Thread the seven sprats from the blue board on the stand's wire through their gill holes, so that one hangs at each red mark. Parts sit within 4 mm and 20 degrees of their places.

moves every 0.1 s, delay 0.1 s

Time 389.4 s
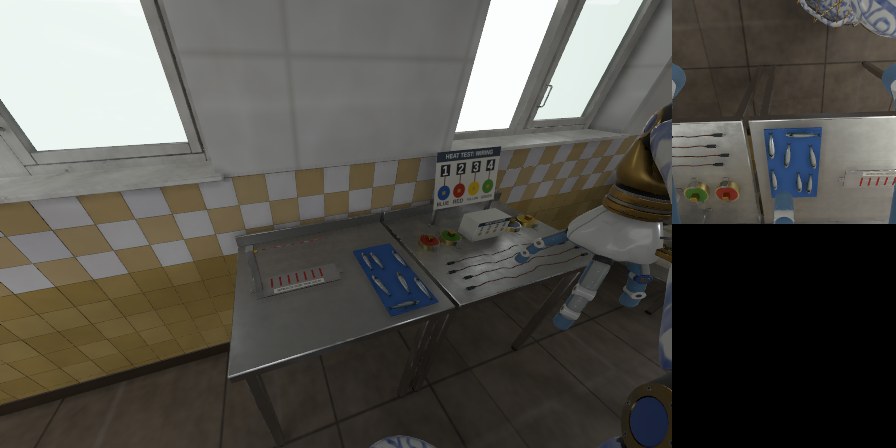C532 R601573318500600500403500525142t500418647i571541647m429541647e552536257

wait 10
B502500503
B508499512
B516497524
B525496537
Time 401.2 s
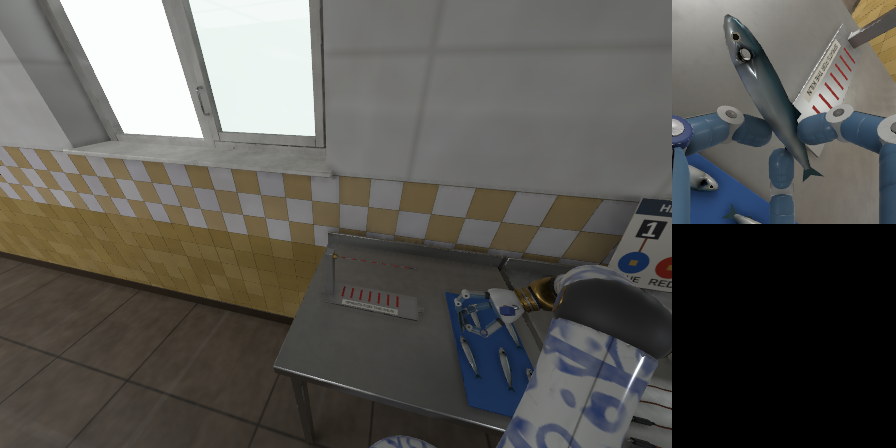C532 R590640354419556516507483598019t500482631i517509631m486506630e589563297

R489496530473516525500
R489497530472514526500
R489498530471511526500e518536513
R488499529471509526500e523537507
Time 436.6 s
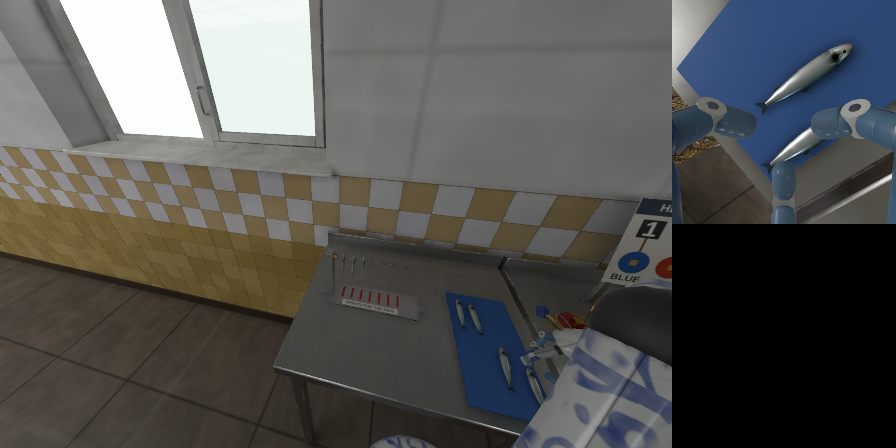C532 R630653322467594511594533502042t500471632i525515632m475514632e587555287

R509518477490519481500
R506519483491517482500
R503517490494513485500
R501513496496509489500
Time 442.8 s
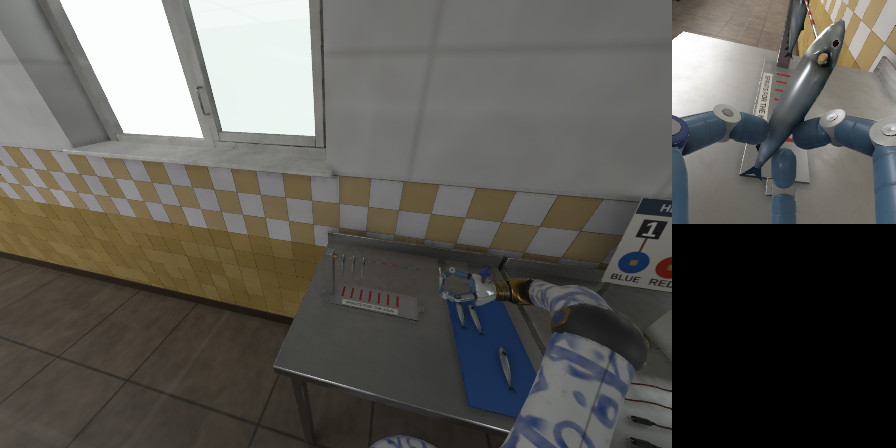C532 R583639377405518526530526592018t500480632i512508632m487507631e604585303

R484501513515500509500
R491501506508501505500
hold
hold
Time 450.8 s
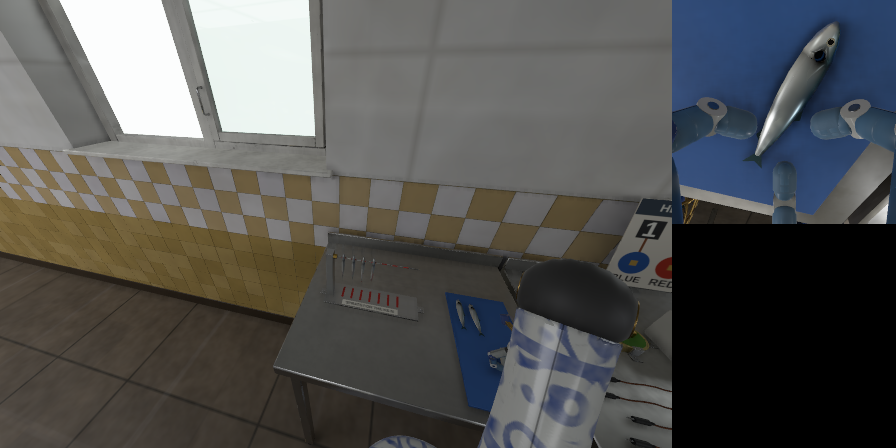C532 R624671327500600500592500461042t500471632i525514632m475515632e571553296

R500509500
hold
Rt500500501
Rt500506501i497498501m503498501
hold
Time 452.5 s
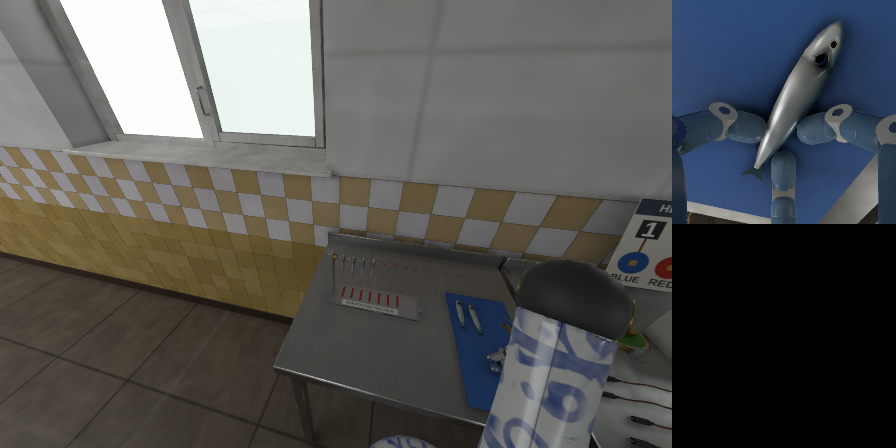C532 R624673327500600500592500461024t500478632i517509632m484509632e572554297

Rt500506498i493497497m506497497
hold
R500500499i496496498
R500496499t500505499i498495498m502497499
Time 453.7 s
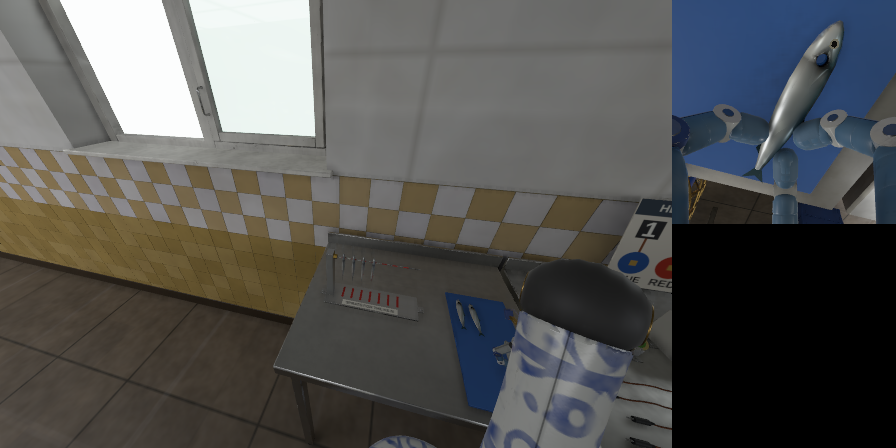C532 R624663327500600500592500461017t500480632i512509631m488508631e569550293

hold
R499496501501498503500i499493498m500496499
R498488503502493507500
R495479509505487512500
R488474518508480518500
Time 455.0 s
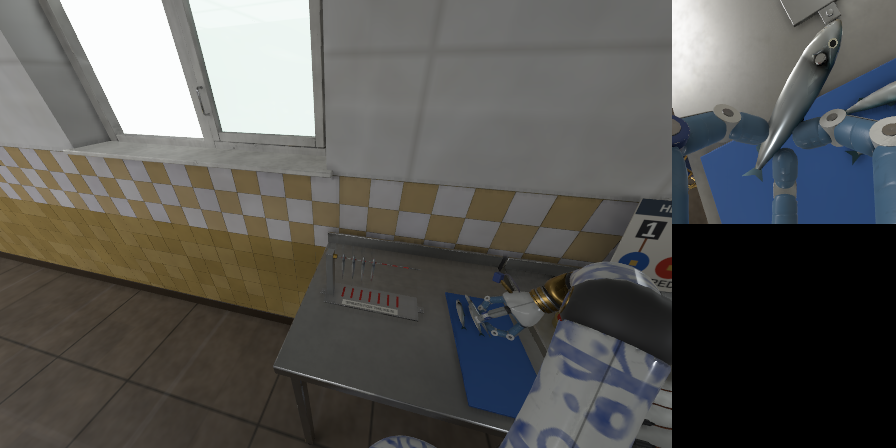C532 R605645352437576518575554537018t500480632i512508632m487508631e588560294

R473494535527485520500
R471495535529487520500
R471496535530489519500
R470497534531491519500
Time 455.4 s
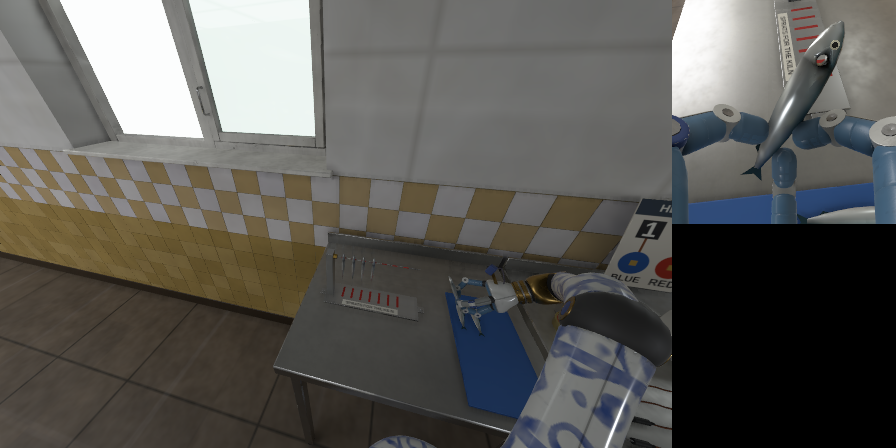C532 R593641367415547524548550572018t500480632i512508632m487508631e597572299

R471498532531493518500e512537516
R473500527530496518500
R477501521526498515500
R484502513519500512500
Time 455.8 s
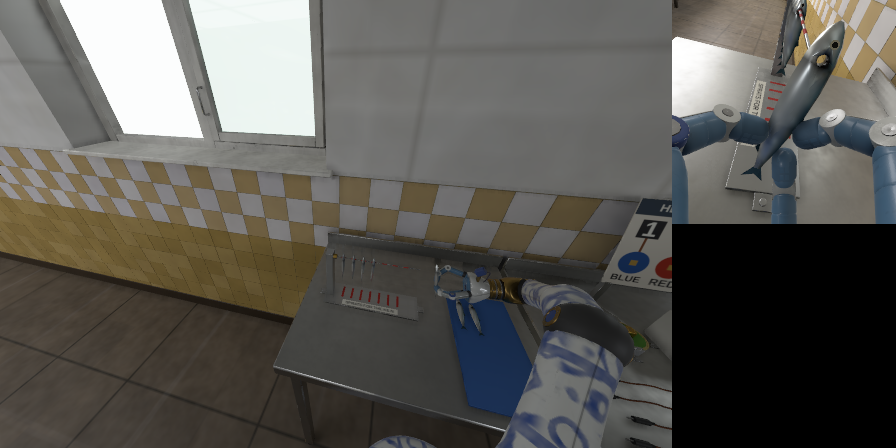C532 R581639380404513527529523593018t500480632i512508632m487508631e603587305

R489501507512500507500
R495501503
hold
R500500500500501501500
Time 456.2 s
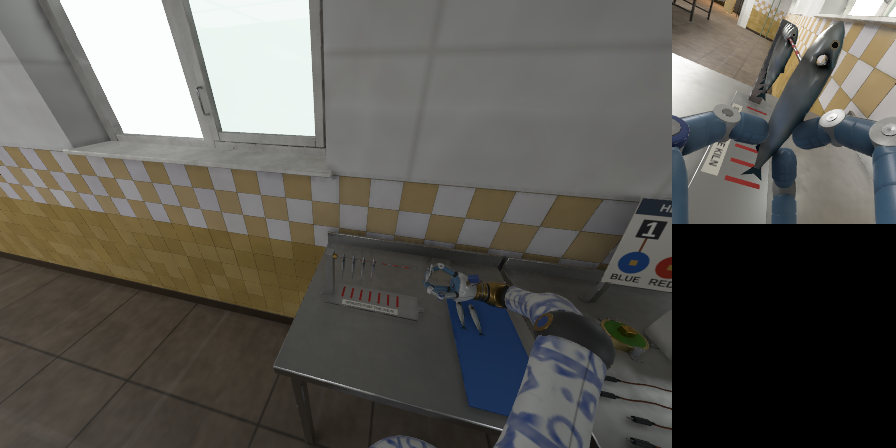C532 R576639384404497527527508596018t500480632i512508632m487508631e604594307

hold
hold
R496506501
R492511502
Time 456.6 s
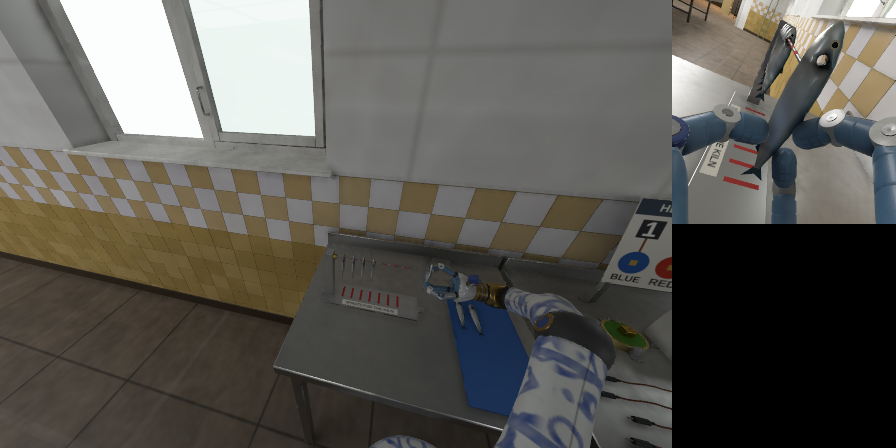C532 R576639384404496528527508596018t500480632i512508632m487508631e605594307

R489509503
R489503503
R489499502
R488499502
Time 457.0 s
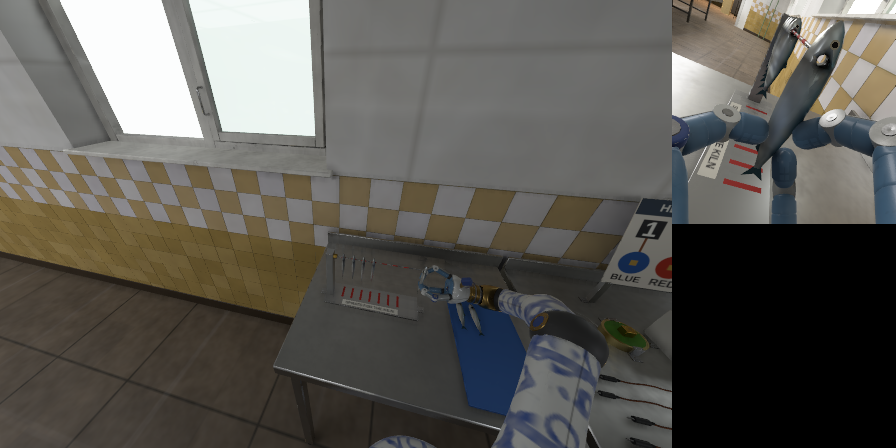C532 R572642385404496528527508596018t500480632i512508632m487508631e604595308

R485500503
R482500504
R481500505
R479499505
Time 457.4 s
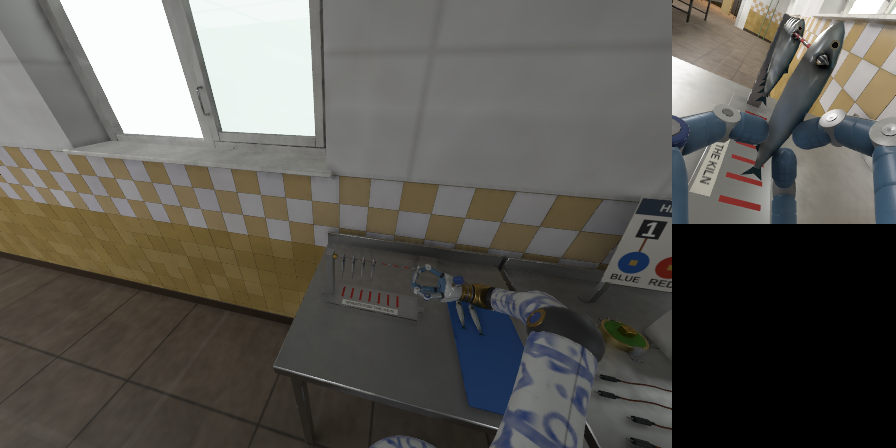C532 R566642386404496528527508596018t500480632i512508632m487508631e602593309

R473499507
R466500508
R463500509
R464500509
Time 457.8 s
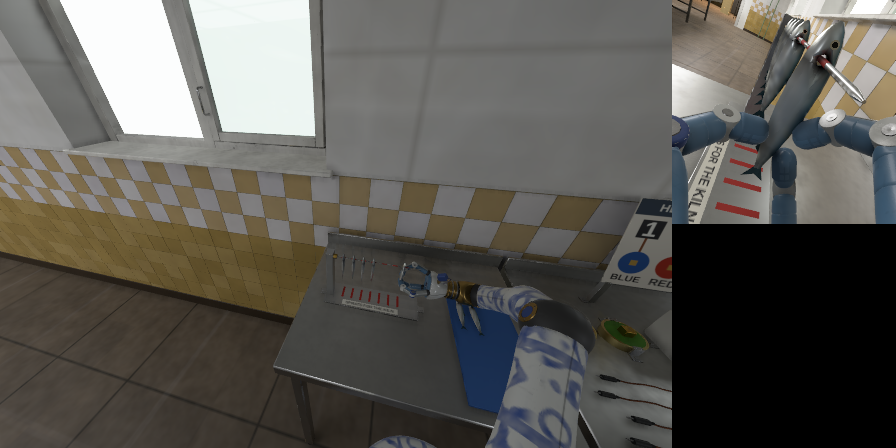C532 R555642389404496528527508596018t500480632i512508632m487508631e598591312

R471500507
R480499504
R491499502
hold
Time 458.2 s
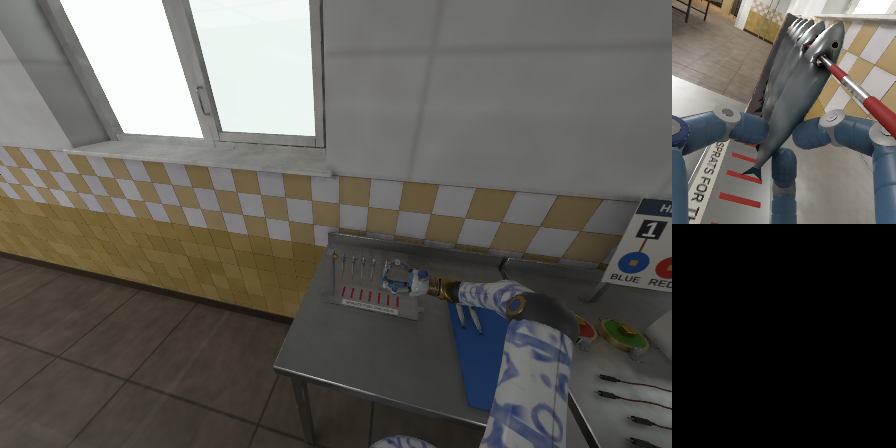C532 R542642392404496528527508596018t500480632i512508632m487508631e594589314

Ri500494498
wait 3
R500501500t500505498i500497499m500497499
Rt500502499i500498499m500499499
Rt500499500i501500500m499500500
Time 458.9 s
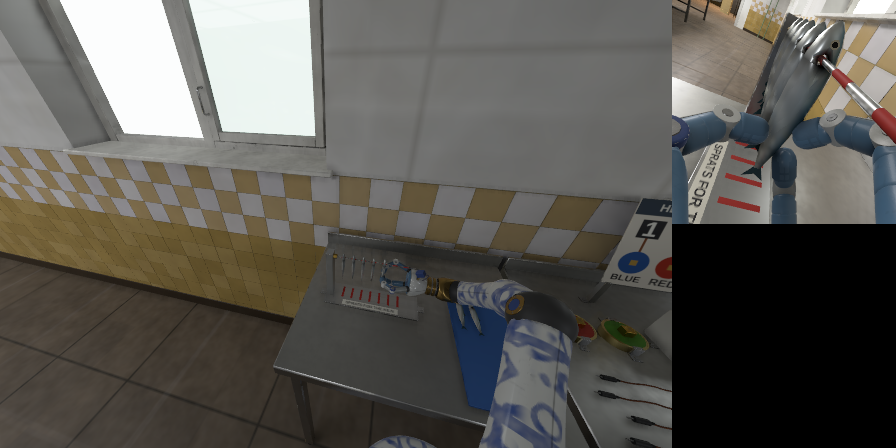C532 R542642392404497528527508596018t500480632i512508632m487508631e594589314

Rt500499500i501500500m499500500
Rt500498499i502501500m498501500
Rt500498499i503501500m497501500
Rt500495500i508504500m492504500
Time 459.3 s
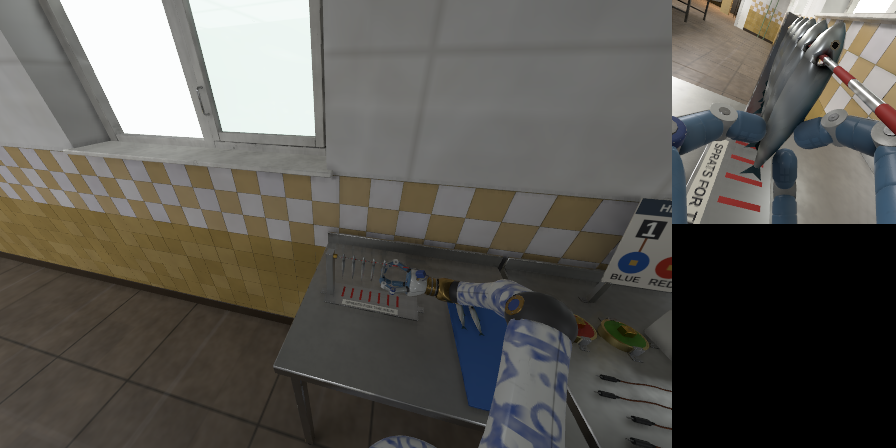C532 R542642392404497528527508596021t500477632i513509632m486509632e594589314

Rt500493501i509504501m492504501
Rt500496501
Rt500500501
Rt500502500m498501500
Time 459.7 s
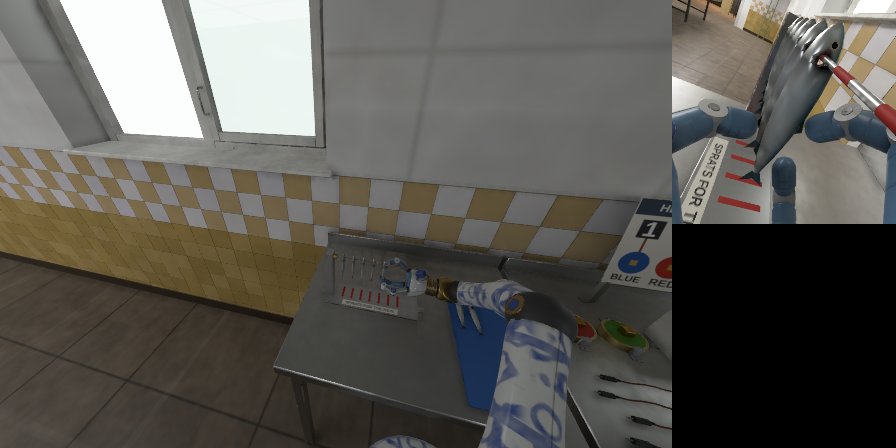C532 R542642392404497528527508596037t500471633i521513632m479512632e594589314

Ri501500500m499501500
R502500499t500499499i502501500m498501500
R512500497t500498500i502501500m498501500
R525500494i502501500
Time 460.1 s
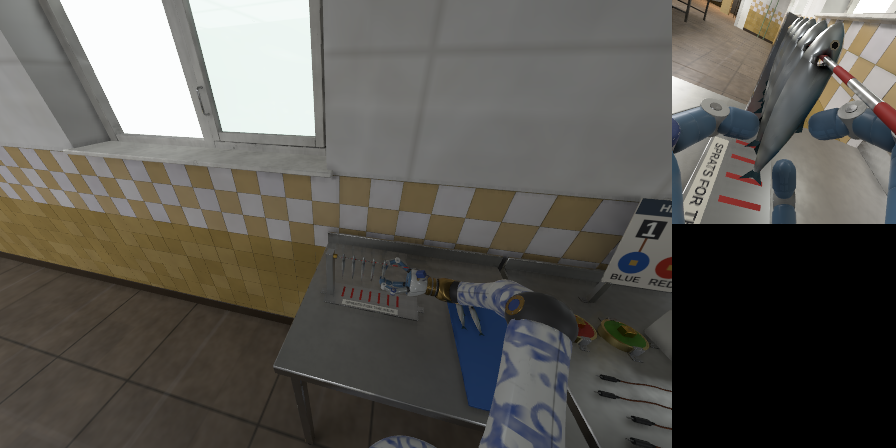C532 R542642392404497528527508596039t500472632i524514633m476514632e594589314

R539500490
R548501488499499499500
R553501487495499497500e511503491
R553501487489500493500
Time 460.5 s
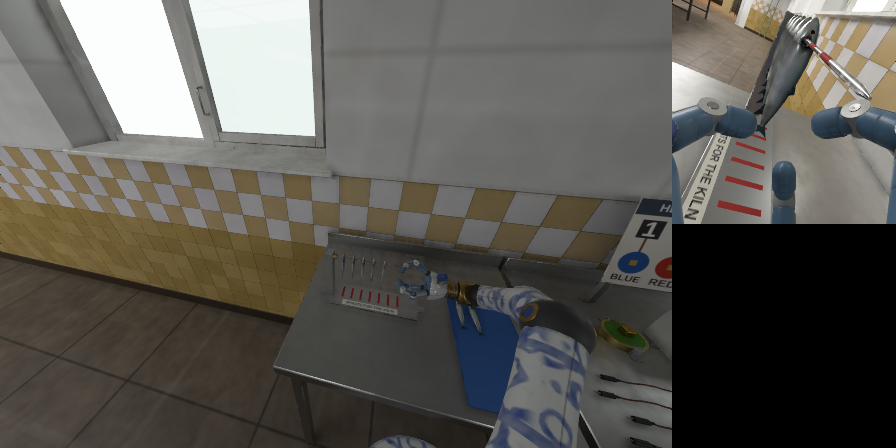C532 R559642388404498527527509596042t500471633i525515633m475514632e599591311

R552499487481501488500
R551498486475503484500
R550498485472505482500
R548499485472507481500
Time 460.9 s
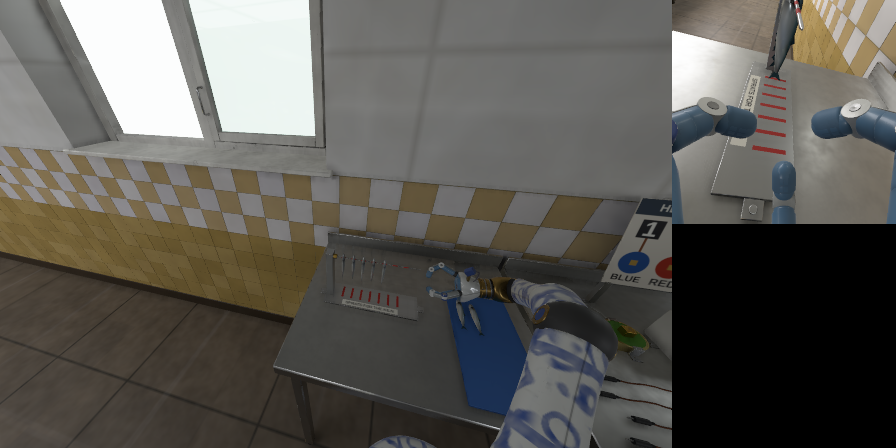C532 R581643382407523527533530589042t500471633i525515633m475514632e601587307

R546501486473509481500
R544503486474510481500
R541505486475512481500
R538507486475514480500
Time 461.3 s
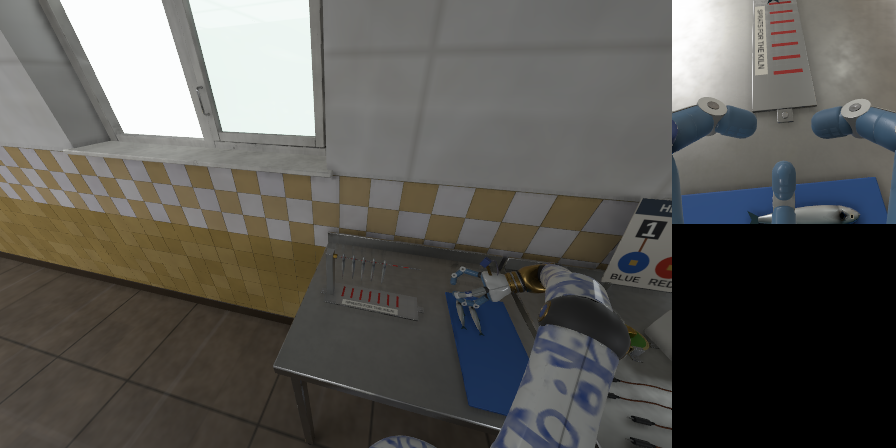C532 R601645376420556523554550568042t500471633i525515633m475514632e599581305

R535508487477516479500
R532511488478517479500
R528513490480519479500
R523515492482519478500
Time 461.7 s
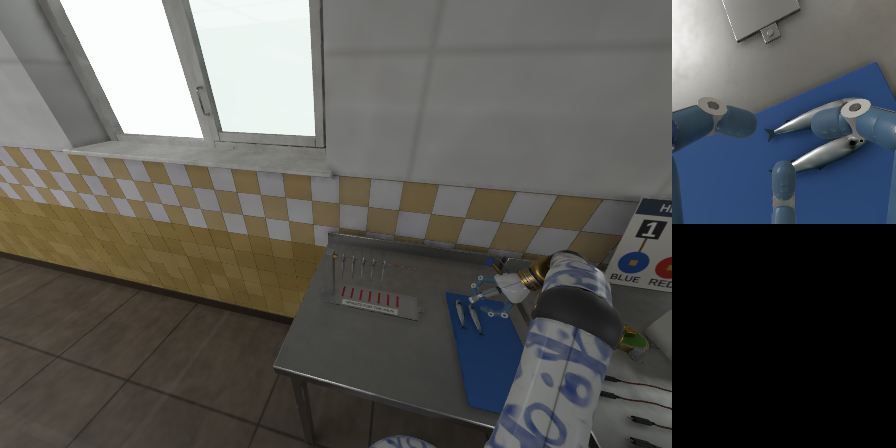C532 R616650370444582516580548535042t500471633i525515633m475514632e594576306

R518516493483520477500
R513517495485521477500
R508517497487522477500
R504516499490520477500
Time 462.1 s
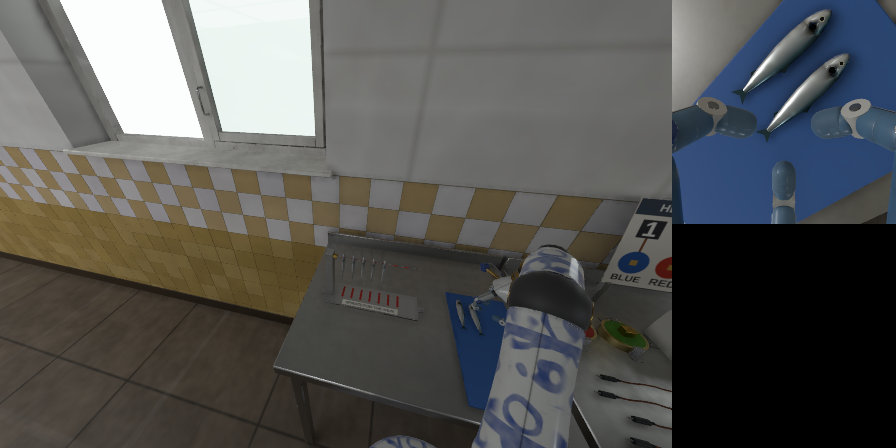C532 R624658367475597507597525500042t500471633i525515633m475514632e584571309

R501513500493516482500
R499510500496511487500e474499510
R499505500498506493500
hold
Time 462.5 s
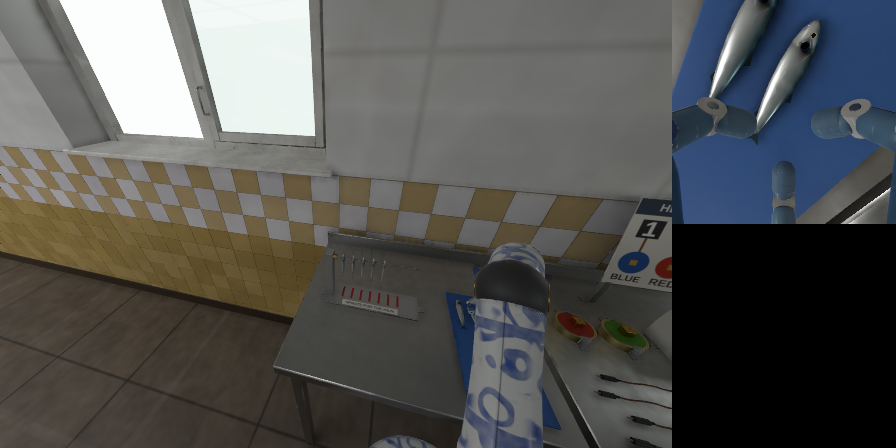C532 R625663366498600501598502479042t500471633i525515633m475514632e572569313

R500500500499500499500
hold
R500502500
R499512498
